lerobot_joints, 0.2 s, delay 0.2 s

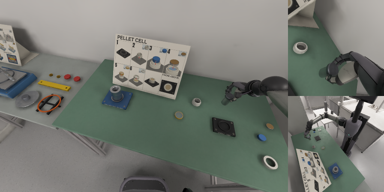R joints 89 87 91 95 -99 -54 15, 505 -421 113, 0 -1 -100, 100 -6 0, 35, tips 13 15 104, 19 62 105, 5 63 105, -8 36 47. Torso joints 780. Base. Camera 126 -2 586, 62 2 -79, 2 -100 0
{"j1.pos": 89.1, "j2.pos": 87.0, "j3.pos": 90.6, "j4.pos": 95.1, "j5.pos": -99.3, "j6.pos": -53.6, "j7.pos": 14.6, "grip.pos": 43, "thumb_x.pos": 12.8, "thumb_y.pos": 14.9, "thumb_z.pos": 104.5, "index_x.pos": 19.4, "index_y.pos": 62.3, "index_z.pos": 105.4, "middle_x.pos": 4.8, "middle_y.pos": 62.8, "middle_z.pos": 104.9, "ring_x.pos": -8.2, "ring_y.pos": 35.8, "ring_z.pos": 47.2, "t1.pos": 779.8, "forward.pos": 0.0, "left.pos": 0.0, "turn_left.pos": 0.0}

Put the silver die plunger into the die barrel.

{"j1.pos": 92.1, "j2.pos": 79.7, "j3.pos": 91.3, "j4.pos": 107.9, "j5.pos": -105.1, "j6.pos": -59.7, "j7.pos": 27.8, "grip.pos": 25, "thumb_x.pos": 14.0, "thumb_y.pos": 36.1, "thumb_z.pos": 99.3, "index_x.pos": 18.4, "index_y.pos": 51.6, "index_z.pos": 103.3, "middle_x.pos": 4.8, "middle_y.pos": 51.9, "middle_z.pos": 101.7, "ring_x.pos": -8.2, "ring_y.pos": 35.8, "ring_z.pos": 47.1, "t1.pos": 774.1, "forward.pos": 0.0, "left.pos": 0.1, "turn_left.pos": 0.0}
